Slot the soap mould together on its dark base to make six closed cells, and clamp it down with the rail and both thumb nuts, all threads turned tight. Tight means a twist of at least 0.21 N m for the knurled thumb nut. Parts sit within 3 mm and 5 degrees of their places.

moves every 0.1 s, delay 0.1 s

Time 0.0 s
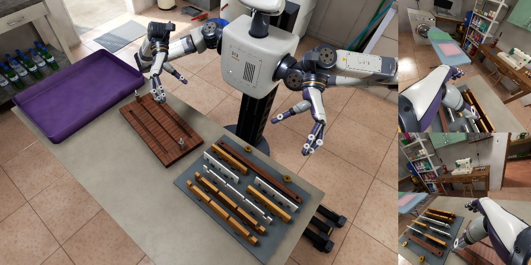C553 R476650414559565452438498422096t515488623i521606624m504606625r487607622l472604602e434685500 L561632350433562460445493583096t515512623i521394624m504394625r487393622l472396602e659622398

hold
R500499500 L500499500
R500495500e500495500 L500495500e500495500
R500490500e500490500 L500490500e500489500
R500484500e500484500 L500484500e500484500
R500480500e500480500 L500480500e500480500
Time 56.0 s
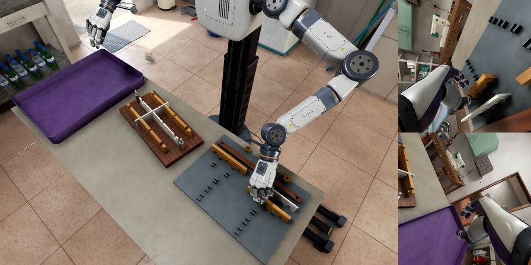C553 R390651488459588476488469406037t515521624i524572625m506573625r490540566l479539560e423595602 L555703337534588468568501573026t515474624i524433625m506432626r490460566l478461560e621624406

L500520499
L500514500t500496500i500505500m500506500
L500506500t500496500i500506500m500506500
Li500505500m500506500
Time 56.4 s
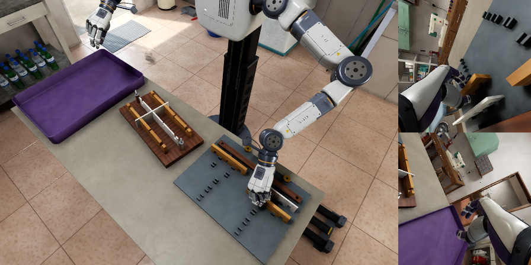C553 R390651488459588476488469406037t515521624i524572625m506573625r490540566l479539560e423595602 L555710337534588468568500573019t515471624i524437626m506438626r490460566l478461560e619628406

L500500500t500496500i500506500m500506500
Lt500496500i500506499m500506499
Lt499500500i500503500m500502499
Lt500493498i499503499m500504498r500500499l501500499
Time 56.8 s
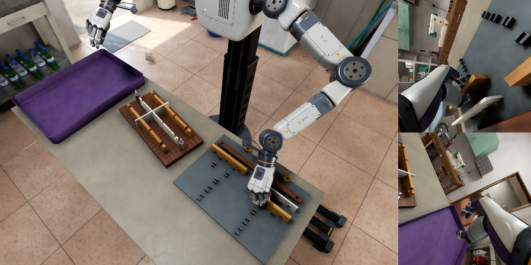C553 R390651488459588476488469406037t515521624i524572625m506573625r490540566l479539560e423595602 L555711337534588468568501573009t515468625i524443626m506444626r490460566l478461560e619628406

Lt501486495i498505497m500506496r500500497l501500497
Lt502482494i498508497m500508496
L500494500i499508497r500500497l501500497
L499486501500501500500i499509497m499509496r500500497l501499497
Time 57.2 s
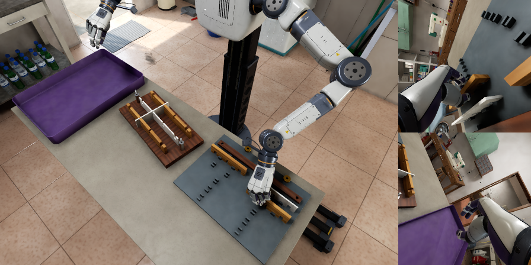C553 R390651488459588476488469406037t515521624i524572625m506573625r490540566l479539560e423595602 L555711337534588468568501573007t516466624i523444625m507444625r490460563l479461557e619628406

L496476505500504500500
L491469511500509500500r500500497l500500498
L480468521500514500500r500499497l500500498
L470471531500517500500
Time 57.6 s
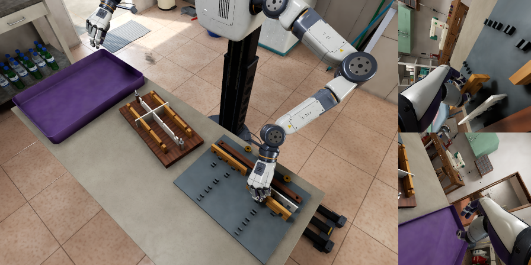C553 R390651488459588476488469406037t515521624i524572625m506573625r490540566l479539560e423595602 L553703339532588466572500570007t516466624i524444625m506444625r490460560l479460554e622623406

L464478538500517500500
L462482540500517500500r500499498l500499499
L462485540500516500500
L461488541501516500500
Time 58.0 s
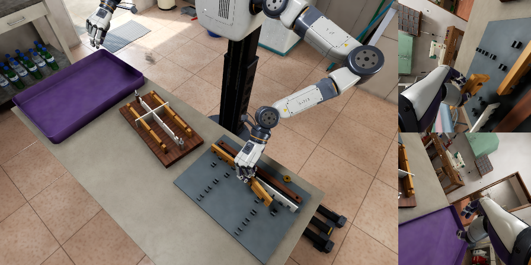C553 R390651488459588476488469406037t515521624i524572625m506573625r490540566l479539560e423595602 L540694352523588459586501551007t516466624i524444625m506444625r490459558l479460553e624619406

L460490542501515500500r499499499l500499499
L460492542500515500500e486513493
L460493541500515500500
L460494541500515500500
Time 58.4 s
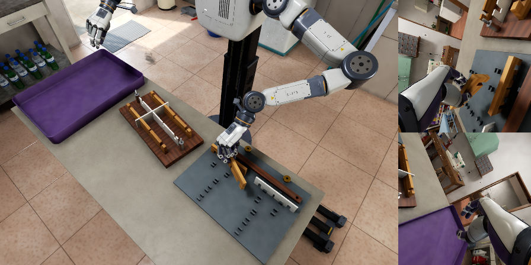C553 R390651488459588476488469406037t515521624i524572625m506573625r490540566l479539560e423595602 L526690366516588456594500535007t516466624i524444625m506444625r490458556l478459551e620624404

L460496542501515500500
L461496541500515500500
L460497541500515500500
L460498541500514500500
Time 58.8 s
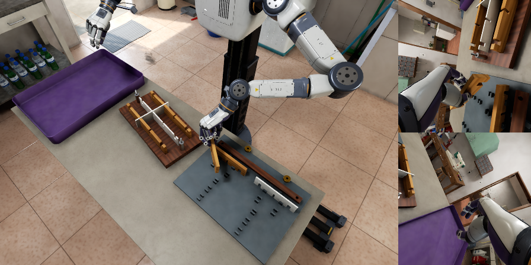C553 R390651488459588476488469406037t515521624i524572625m506573625r490540566l479539560e423595602 L510687383506588454599500514007t516466624i524444625m506444625r490458556l478459551e611632402

L460499541500514500500
L460500541500515501500
L460500542500515501500e461519496
L460500542500515500500
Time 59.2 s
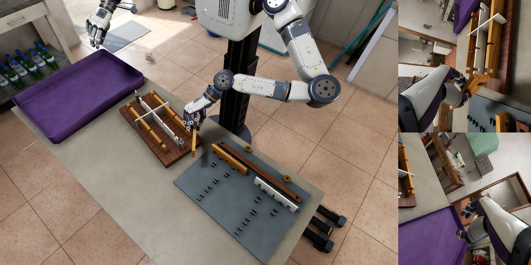C553 R390651488459588476488469406037t515521624i524572625m506573625r490540566l479539560e423595602 L494687399497588453600500495007t516466624i524444625m506444625r490458556l478459551e598642400

L460499541500514500500
L460500541501515500500
L460500541501515501500i497511496m500506497r500499499
L460500541500515501500
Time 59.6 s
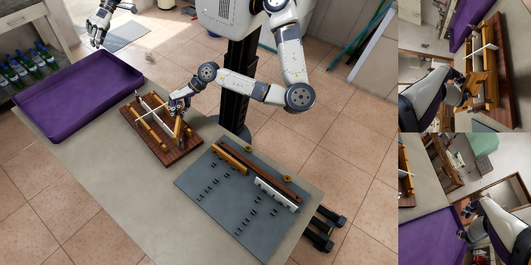C553 R390651488459588476488469406037t515521624i524572625m506573625r490540566l479539560e423595601 L476687418487588455596500472007t517466624i524443626m506445625r490458556l478459551e580649399

L460500542500515500500
L461500541500516500500
L460501541500516500500
L460501540500517501500t499483494e454499508
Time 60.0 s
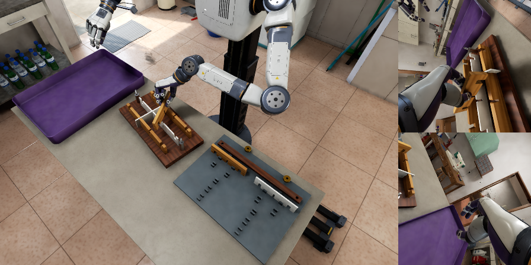C553 R390651488459588476488469406037t515521624i524572625m506573625r490540566l479539560e423595602 L460687434478588459588500453007t517466624i523444626m507445625r490457556l478459551e562653402

L461502540500517501500e455496509
L462502539501518501500
L468502533501517500500
L477502523500515500500
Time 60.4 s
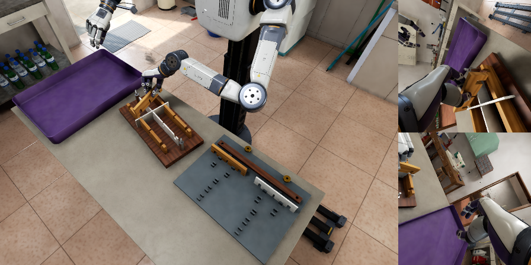C553 R390651488459588476488469406037t515521624i524572625m506573625r490540566l479539560e423595602 L443688450468588465575501433007t516466624i523444626m507445625r490457556l478459551e544652406

L488503513500510500500
L495504505500506501500
hold
hold
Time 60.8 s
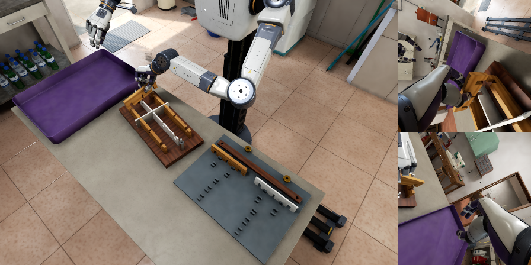C553 R390652488459588476488469406037t515521624i524572625m506573625r490540566l479539560e423595602 L437689457464588470564500423007t516466624i523444626m507445625r490457556l478459551e537650407

hold
hold
L500501500500501501500
L500502500499502502500
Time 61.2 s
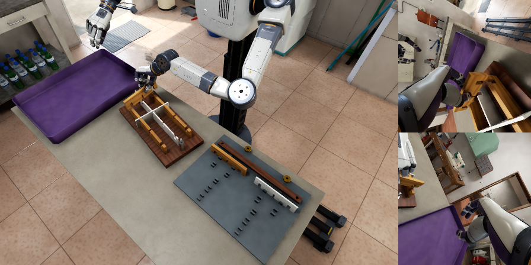C553 R390651488459588476488469406037t515521624i524572625m506573625r490540566l479539560e423595602 L437689457463588471563501422007t516466624i523444626m507445625r490457556l478459551e537650407

L501504500498503503500
L501504500498504505500
L501504500497505505500
L501504500497505505500
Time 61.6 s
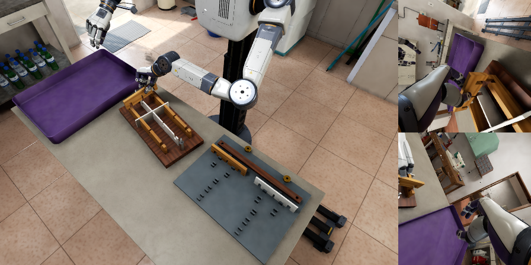C553 R390651488459588476488469406037t515521624i524572625m506573625r490540566l479539560e423595602 L437691457458586471560502420007t516466624i523444626m507445625r490457556l478459551e539651407

L501504500497504505500
L501504500498504505500
L501504500
L500505500
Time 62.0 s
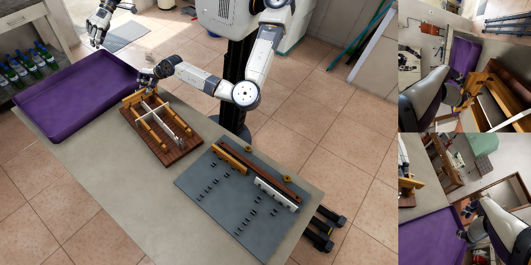C553 R390651488459588476488469406037t515521624i524572625m506573625r490540566l479539560e423595602 L437692457450582470555503416007t516466624i523444626m507445625r490457556l478459551e541652406

L500507500
L500508500
L500510500501500499500
L500511500
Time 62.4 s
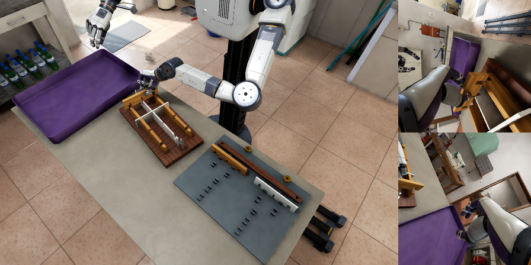C553 R390651488459588476488469406037t515521624i524572625m506573625r490540566l479539560e423595602 L437694457449581470554503416007t516466624i523444626m507445625r490457556l478459551e542653407

L499510500501500499500
L499507500501500499500t499483494i499509496
L500504500
hold
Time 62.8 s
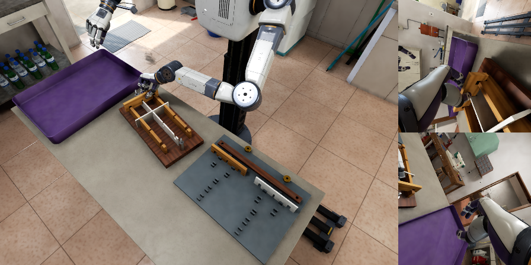C553 R390651488459588476488469406037t515521624i524572625m506573625r490540566l479539560e423595602 L437698457451582472554503416007t516466624i523444626m507445625r490457556l478459551e542654408

hold
hold
L500500500500499500500
L500501500501498501500
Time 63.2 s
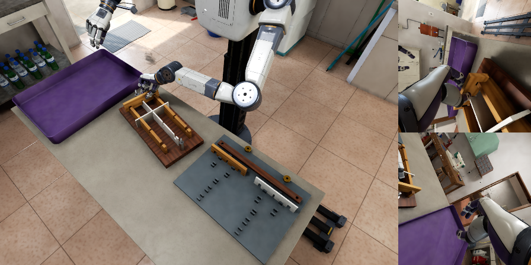C553 R390651488459588476488469406037t515521624i524572625m506573625r490540566l479539560e423595602 L437699457451582472554503416007t515466624i524444625m507444626r490457556l478459551e542654408

L500501500501497502500
L501503500501496503500
L501505500
L501509500i498507497
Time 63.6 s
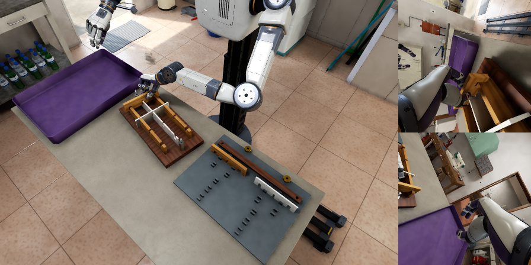C553 R390651488459588476488469406037t515521624i524572625m506573625r490540566l479539560e423595602 L437699457450582471557506418007t515466624i524444625m507444626r490457556l478459551e543656409

L500512499
L500514500
L500512500
L500509500
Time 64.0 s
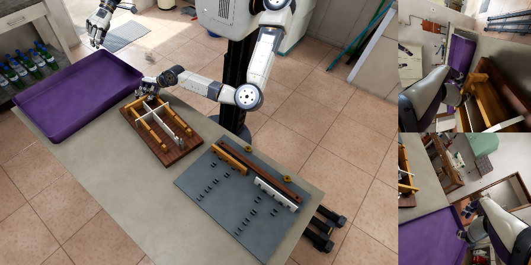C553 R390651488459588476488469406037t515521624i524572625m506573625r490540566l479539560e423595602 L437704457450581470558506419007t515466624i524444625m507444626r490457556l478459551e545658411

L500505500
hold
Lt501484494
hold
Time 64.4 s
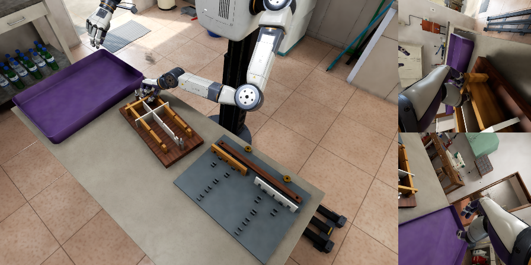C553 R390651488459588476488469406037t515521624i524572625m506573625r490540566l479539560e423595602 L437706457450581471558506419007t515466624i524444625m507444626r490457556l478459551e545659411

hold
L500501500t501492498i499504499m499504499
L500500500t500500501i500499500m500501500
Lt500502500i500498500m500498500
L500499500t500504500i500496500m500496500
L500493500t500507499i500491500m500489499r500501502l500501502
